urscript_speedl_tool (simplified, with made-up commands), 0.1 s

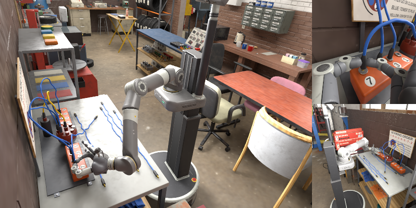R -343 805 762, -99 13 7, 7 -2 100, 8, tips 0 -17 157, 30 123 158, 0 14 159, -30 125 157. Base. Camera 904, 4 50 87, 100 -7 0

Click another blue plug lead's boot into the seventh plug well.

speedl(in_tool([0.000, 0.000, 0.000, 0.00, 0.00, 0.00]), a=5)
rq_move(255)
set_thumb([0.000, 0.000, 0.000])
set_index([0.000, 0.000, 0.000])
set_middle([0.000, 0.000, 0.000])
set_ring([0.000, 0.000, 0.000])
set_base([0.000, 0.000, 0.00])
